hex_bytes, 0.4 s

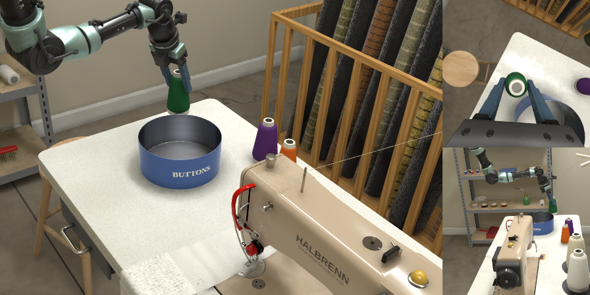R -79 628 1196, 19 93 31, 85 0 -53, 47. Camera 758, 3 56 82, 100 -5 0

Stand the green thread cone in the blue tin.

70A95B4577F180A8168A3
